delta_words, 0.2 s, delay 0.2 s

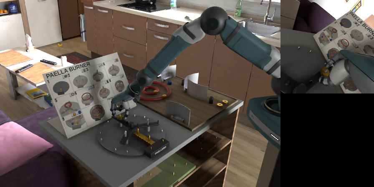R -87 687 1089, 0 100 0, -94 0 33, 18, tips 15 24 124, 15 71 126, 7 44 70. Base. Camera 751, 0 46 89, 100 -1 0

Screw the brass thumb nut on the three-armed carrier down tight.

R right 0 close 10t482508499i518492499m500500499 B500500500
